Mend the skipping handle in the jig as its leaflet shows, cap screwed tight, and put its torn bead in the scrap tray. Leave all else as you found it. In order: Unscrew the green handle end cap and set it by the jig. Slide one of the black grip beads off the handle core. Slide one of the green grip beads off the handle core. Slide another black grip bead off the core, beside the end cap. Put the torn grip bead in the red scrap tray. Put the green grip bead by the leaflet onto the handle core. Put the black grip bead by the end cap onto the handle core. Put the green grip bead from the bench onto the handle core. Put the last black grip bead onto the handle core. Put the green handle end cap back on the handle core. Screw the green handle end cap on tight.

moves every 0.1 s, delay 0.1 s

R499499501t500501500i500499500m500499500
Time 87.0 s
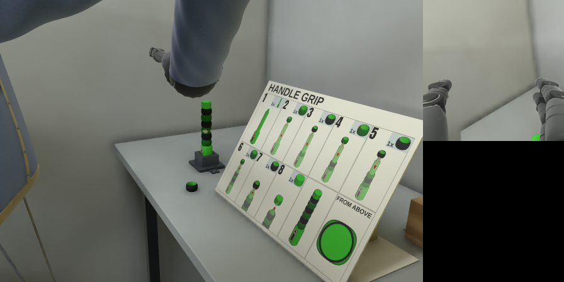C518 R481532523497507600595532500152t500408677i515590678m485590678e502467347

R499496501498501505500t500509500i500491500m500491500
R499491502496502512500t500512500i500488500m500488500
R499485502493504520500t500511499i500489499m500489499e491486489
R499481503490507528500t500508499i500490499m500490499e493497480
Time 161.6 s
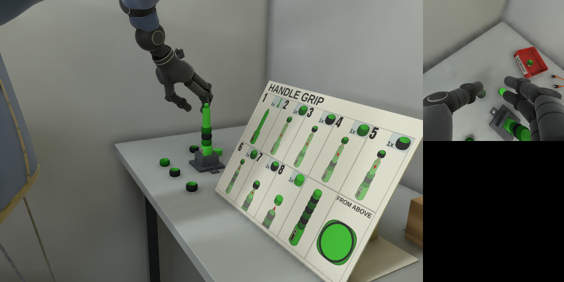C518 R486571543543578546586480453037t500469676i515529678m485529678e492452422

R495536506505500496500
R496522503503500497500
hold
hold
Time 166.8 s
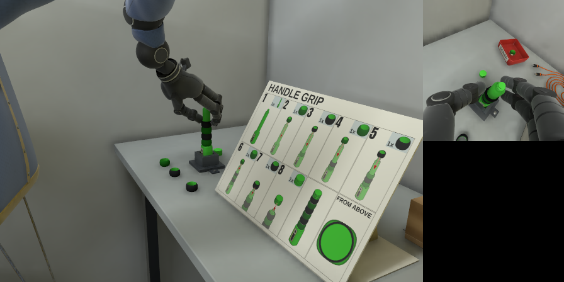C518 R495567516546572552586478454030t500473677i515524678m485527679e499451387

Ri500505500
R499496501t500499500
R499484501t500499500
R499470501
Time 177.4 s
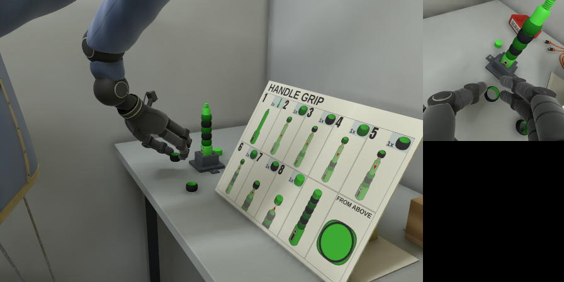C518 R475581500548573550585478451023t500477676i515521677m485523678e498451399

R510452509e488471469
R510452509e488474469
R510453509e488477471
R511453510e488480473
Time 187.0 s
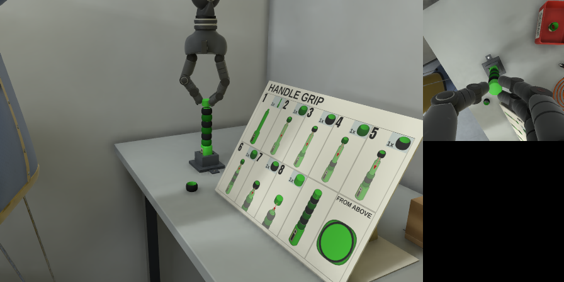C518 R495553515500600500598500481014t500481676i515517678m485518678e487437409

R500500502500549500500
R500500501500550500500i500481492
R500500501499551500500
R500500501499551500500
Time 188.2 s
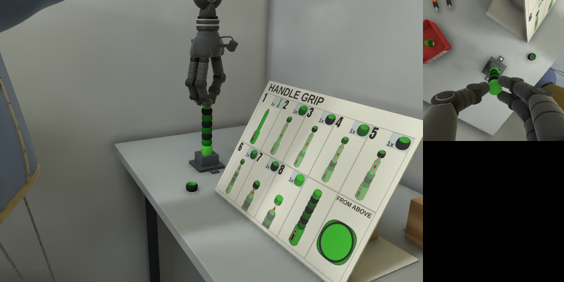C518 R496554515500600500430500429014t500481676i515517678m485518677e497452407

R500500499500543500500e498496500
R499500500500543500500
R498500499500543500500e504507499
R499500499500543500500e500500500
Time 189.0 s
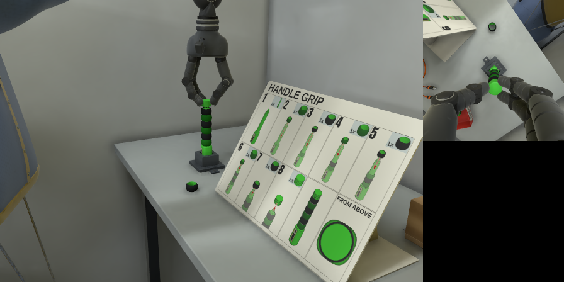C518 R496554514500600500412500548014t500481676i515517678m485518677e497453406

R498500500500542499500e497495500
R497500500499542499500
R498500500499543500500e506511500
R499500500500543500500e499497500
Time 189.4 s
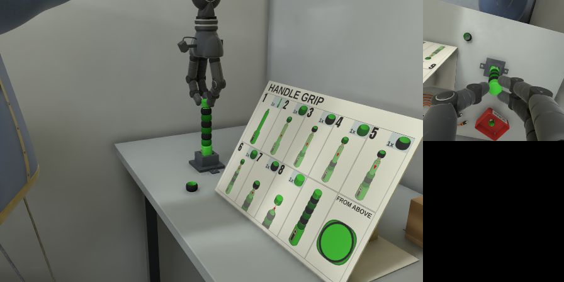C518 R496554514500600500458500591014t500481676i515517678m485518677e497453406

R498500501500543500500e497494500
R497500501499543500500
R498500501499542500500t500520491i500484494m500484494e503506501
R499500501500540500500t500509497i500493498m500493498e494489501
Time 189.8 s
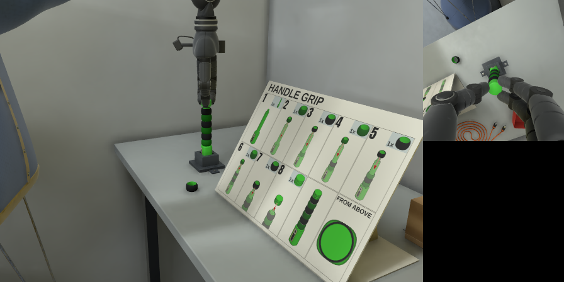C518 R495554514500600500521500598014t500481676i515517678m485518677e497453407

R498500501500536500500t500499500i500501500m500501500e485474502
R498500500500508500500t500498500i500502500m500502500e484474503
R499500500500474500500t500497500i500503500m500503500
R501500500500455500500t500497500i500503500m500504500e490485501
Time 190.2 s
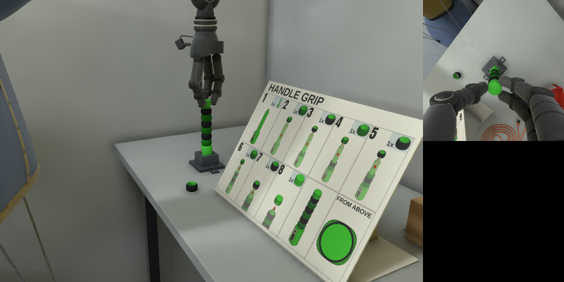C518 R495554514500600500531500595019t500478676i515520678m485520677e491443408

R501499500500450500500t500495500i500507500m500506500
R501498500501450500500i500506500m500504500e488483502
R500498500501453500500i500504500
R500498501500456500500e495493502
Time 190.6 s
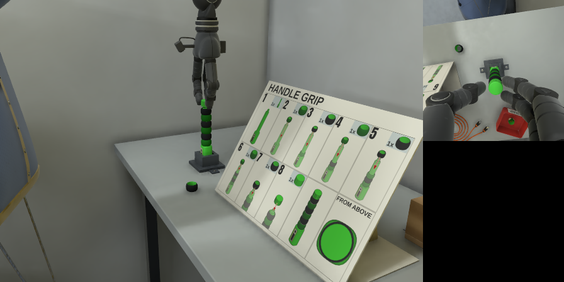C518 R496554514500600500460500591030t500473676i515526678m485525678e486435408

R500499501500457500500
R500499501500454500500
R499499501500451500500e486485505
R499499502501450500500
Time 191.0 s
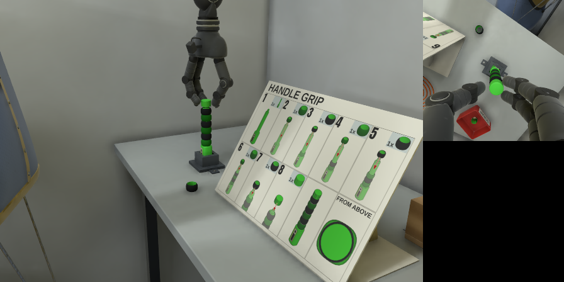C518 R496554514500600500410500545030t500473676i515526678m485525678e482431410

R499499502501449500500e484484507
R500499501500448500500
R499498502500448499500
R498498502501448500500e482484508
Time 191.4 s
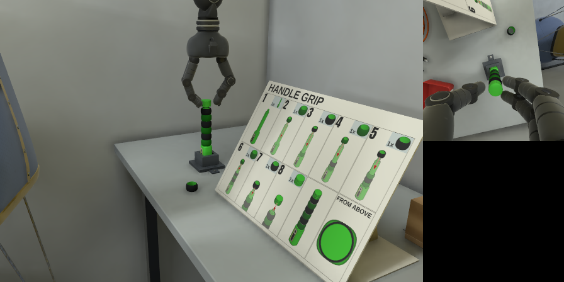C518 R496554515500600499405500469030t500473676i515526678m485525678e474423414

R498499501501448500500t500499500
R499499501501449500500
R498499501501448500500e480486511
R498499501500446500500
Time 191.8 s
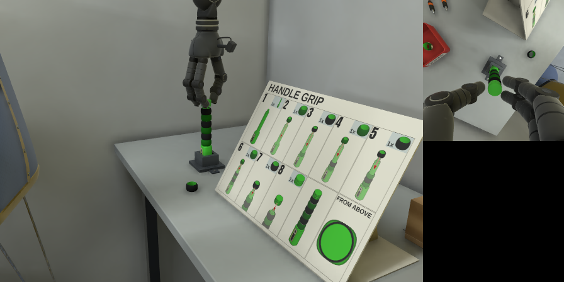C518 R496554515500600500454500411031t500472676i515526678m485525678e465416418

R498498500500446500500
R498499500501446500500
R498499500501449500500e479488512
R498499500500454500500
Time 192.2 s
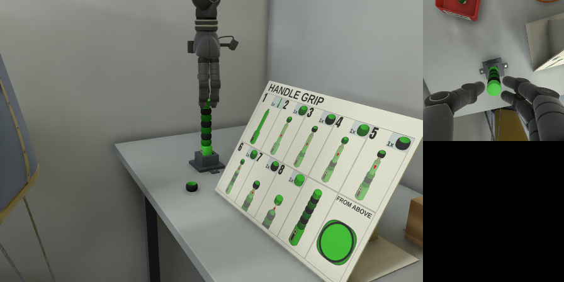C518 R495554515500600500532500405031t500472676i515526678m485525678e455409424

R498498500500458500500e494498504
R498499499501459501500e503502497
R499499498501459501500e501501499
R499498499500459500500i500499500m500499500e503501499
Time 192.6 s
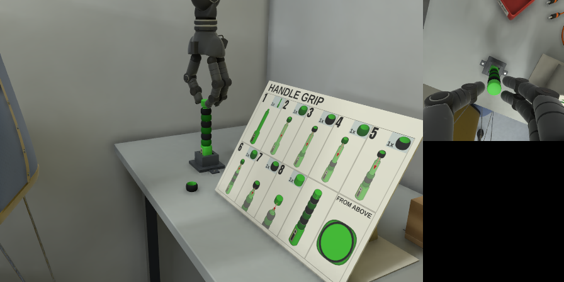C518 R495554515500600500582500443031t500472676i515526678m485525678e452408425

R498498500500459500500t500504500i500495500m500496500e505503498
R499499499500459500500e504502499
R499500499500460500500i500495500m500496500e500500501
R499499499500473500500t500504500i500495500m500496500
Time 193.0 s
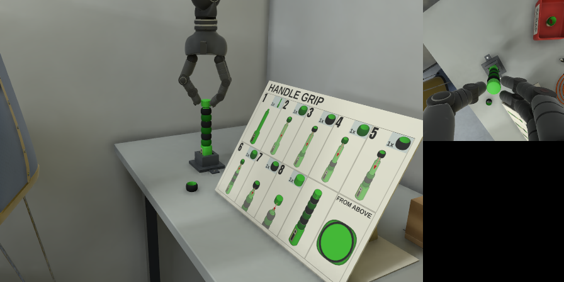C518 R495554515500600500600500500023t500476676i515521678m485522678e452408424

Ri500495500m500496500e502502500
R498499500500498500500t500504500i500495500m500496500
Rt500498501i500500499m500496501
Rt500498500i500501499m500496500
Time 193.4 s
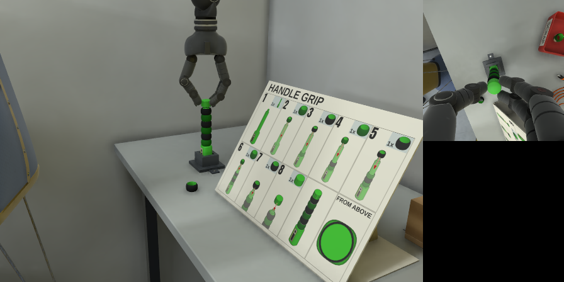C518 R495554514500600500599500510019t500477677i515519679m485518678e452408424

R499499501500502500500m500495500
R499499501500519500500t500505498i500497499m500498499
R499499501500540500500t500514495i500491497m500493497
R500500501500552500500t500518493i500487496m500490495
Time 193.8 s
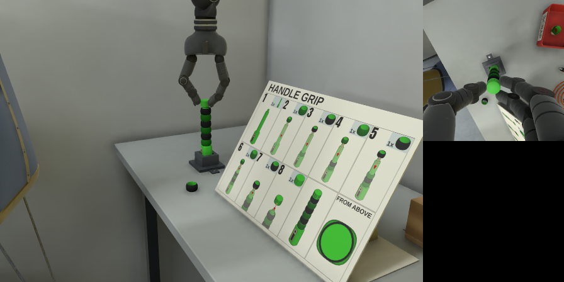C518 R495554515500600500598500481016t500478676i515519677m485515678e456410421

R500499502500554499500t500518493i500486495m500488495
R500499502499554499500t500520492i500482494m500486494
R499499502499553500500t500522490i500481492m500484493e521516493
R500499502500552500500t500523490i500479492m500484493
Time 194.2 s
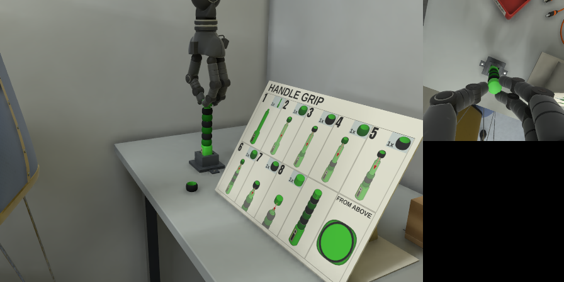C518 R495554515500600500554500416013t500480675i515519678m485514677e467417417

R500499501500552500500
R500499500499552500500
R501499500499552500500e519518496
R500499501500552500500
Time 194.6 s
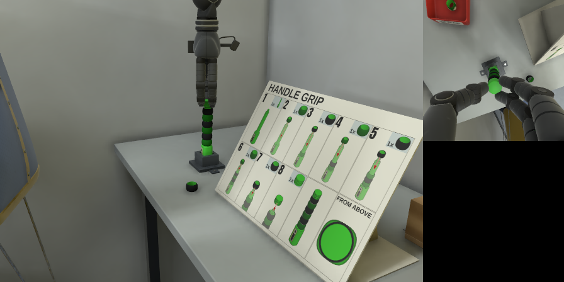C518 R496554515500600500479500402013t500480675i515519678m485513677e476424413

R500499501500551500500
R500499500499551500500e516518497
R500499499499552500500
R499499500499551499500
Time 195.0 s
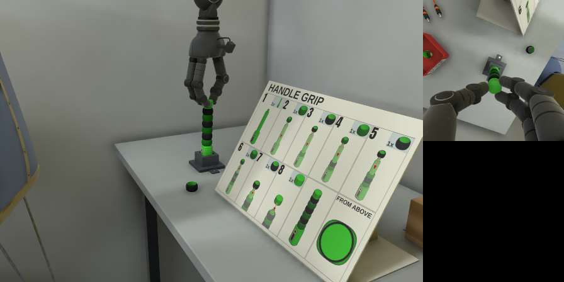C518 R496554515499600500416500445013t500480675i515519678m485513677e483432410

R499499499499550499500
R499499499500550500500e513518497
R499499500500550500500
R499499499500549500500
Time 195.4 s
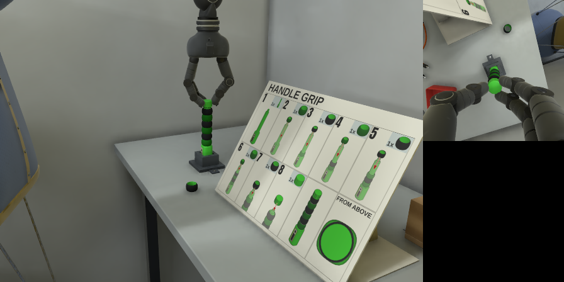C518 R496554514500600500401500517013t500480675i515519678m485513677e489440408

R498500499500549500500e512517498
R498500500499550500500i500478491
R498500500499550500500
R498499500499550500500e510516500
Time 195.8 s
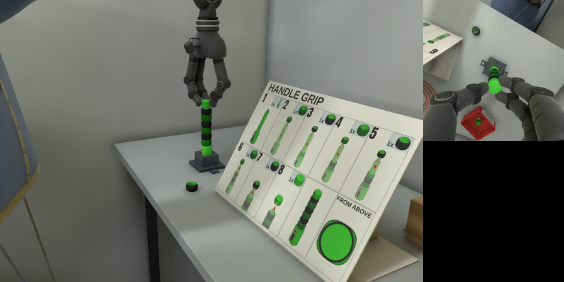C518 R496554514500600500439500579013t500480675i515519678m485513677e494447407

R498499500499549500500
R497499501500548499500
R497500500500547499500t500516494i500484494m500489496e505510500
R497500500499543500500t500505499i500495499m500497499e499499502
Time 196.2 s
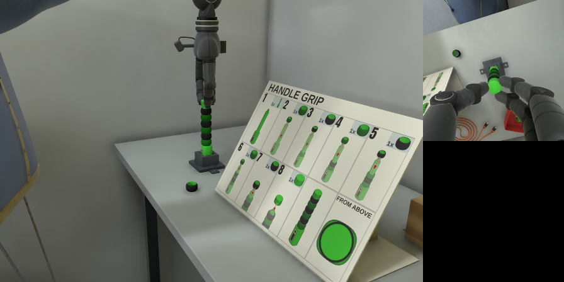C518 R496554514500600501507499600013t500480675i515519678m485513677e497453406

R498499500499531500500t500499500i500501500m500501500
R499499501500499500500t500498500i500502500m500502500
R500500501500468500500t500497500i500503500m500503500
R500499500500453500500t500496500i500504500m500505500
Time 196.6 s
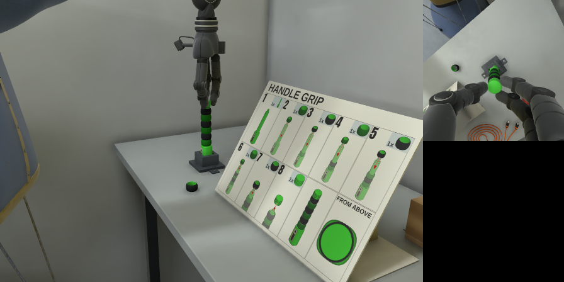C518 R496554514500600500511500599019t500477676i515521678m485515677e496451407

R500499501500450500500t500494500i500505500m500511500
R500499501500450500500t500497500m500509501e491486502
R500499501500450500500i500502500
R500498501501451500500e489484502
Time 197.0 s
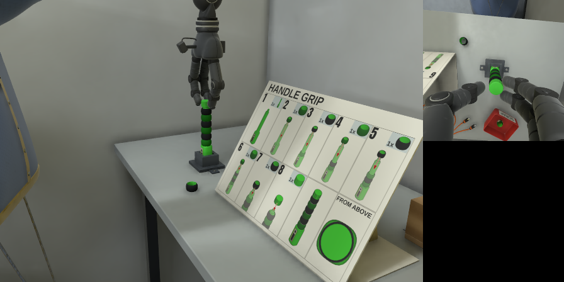C518 R496554514500600500440500580030t500473676i515526678m485525678e492445408

R500499501501451500500
R500499501500450500500
R500499502500450500500
R499499502501450500500e488483504
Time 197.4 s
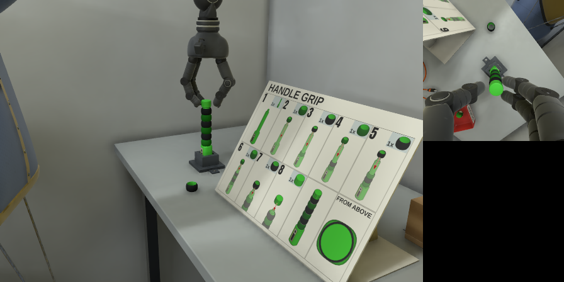C518 R496554514499600499402500518030t500473676i515526678m485526678e487438409

R499499502501450500500
R498498501501450500500
R498499501500449500500e485484506
R499499501501448499500
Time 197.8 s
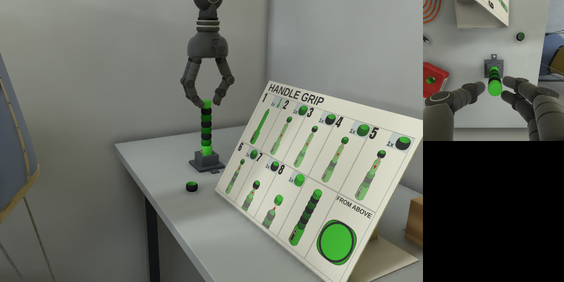C518 R496554515500600499416499445030t500473676i515526678m485526678e481430412

R497499502501448500500
R498499501500448500500e482483508
R498499501500449500500
R497498501501449500500
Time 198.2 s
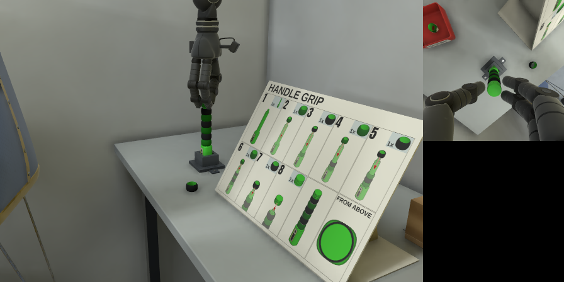C518 R496554515500600499479499402030t500473676i515526678m485526678e472422415

R498498500501448500500e481485507
R498499499500448500500
R497499499500447500500
R498499500501447500500e480486510
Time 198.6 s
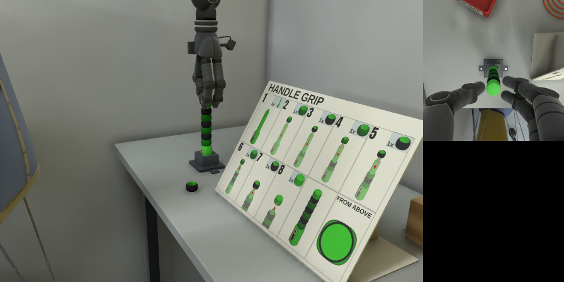C518 R495554515500600499555499416030t500473676i515526678m485526678e463415419

R499499499501446501500
R498499499500446501500
R499499499500449500500t500504500i500495500m500495500
R499498499501454500500e490495505
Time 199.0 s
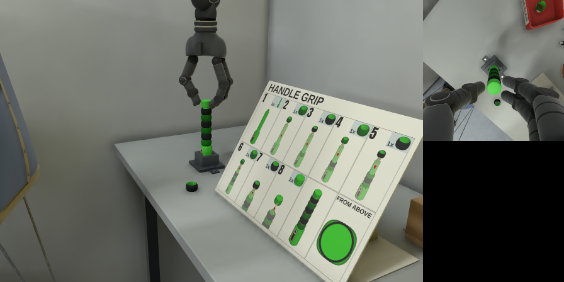C518 R495554515500600499598500481029t500474676i515525678m485525678e453409424

R499499499501457500500t500504500i500495500m500495500e496498502
R500499498500468500500t500504500i500495500m500495500
R499499500500485500500t500504500i500495500m500495500
Rt500504500i500495500m500495500
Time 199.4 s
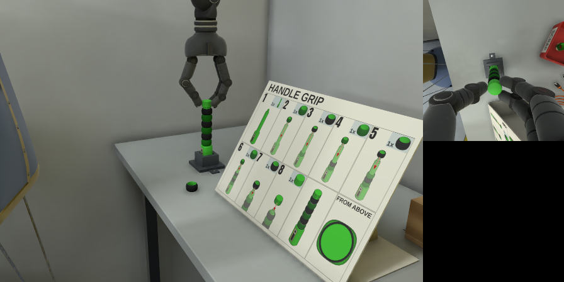C518 R495554514500600500597500526018t500478676i515519678m485519678e451407425

R499499500t500501500i500499500m500499500
R499499499500500500500t500510496i500493497m500493497
Rt500519492i500486494m500486494
Rt500525488i500481491m500480491
